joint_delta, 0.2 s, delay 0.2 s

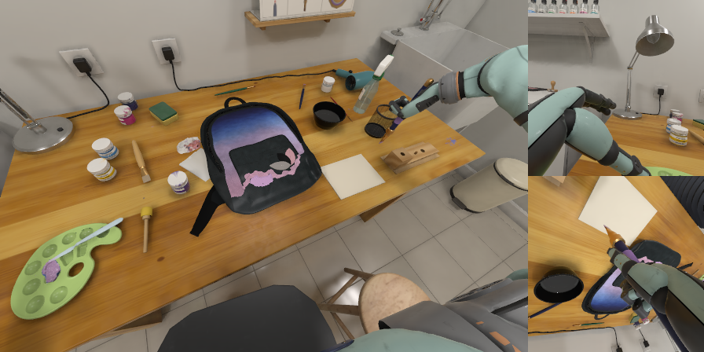R joints 2 88 19 92 137 -73 -145, 526 -507 222, 94 10 -32, -31 59 -74, 0, tips 60 76 68, 19 40 51, 4 38 45. L joints -48 52 24 124 46 16 58, 343 441 123, 74 -52 -44, -67 -61 -41, 81, tips 13 10 103, 18 -89 104, 3 -89 105. Torso joints 172. Base. Head -17 44. Camera 182 -35 524, 52 -20 -83, -29 -96 6

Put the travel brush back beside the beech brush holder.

R502500498497501499498500t494504499i500501497m500502499 L500498501502501497499500 B501490497 E499500
